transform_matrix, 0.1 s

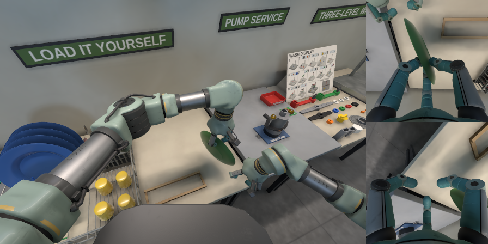R 401 -254 831, 21 15 -96, 79 56 26, 43, tips 0 -30 132, 26 15 133, -25 15 133. L 483 -139 971, 3 -2 -100, -77 64 -4, 0, tips 0 13 144, 5 0 145, -4 -2 144. Base. Head 0 46. Camera 108 -5 1473, 69 0 -72, 0 -100 0
right matrix: -0.577 0.788 0.214 0.401 0.817 0.556 0.153 -0.254 0.001 0.263 -0.965 0.831; gripper: 0.043; thumb: 0.000 -0.030 0.132; index: 0.026 0.015 0.133; middle: -0.025 0.015 0.133
left matrix: -0.640 -0.768 0.034 0.483 -0.769 0.639 -0.021 -0.139 -0.005 -0.039 -0.999 0.971; gripper: 0.000; thumb: 0.000 0.013 0.144; index: 0.005 0.000 0.145; middle: -0.004 -0.002 0.144
base: 0.000 0.000 0.000
head: -0.001 0.798

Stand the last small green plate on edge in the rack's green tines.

right matrix: -0.577 0.788 0.214 0.401 0.817 0.557 0.152 -0.253 0.001 0.263 -0.965 0.832; index: 0.025 0.015 0.132; middle: -0.025 0.015 0.132
left matrix: -0.640 -0.768 0.000 0.469 -0.768 0.640 -0.001 -0.077 0.001 -0.001 -1.000 1.001; gripper: 0.034; thumb: 0.000 -0.012 0.128; index: -0.028 0.016 0.113; middle: 0.028 0.016 0.112
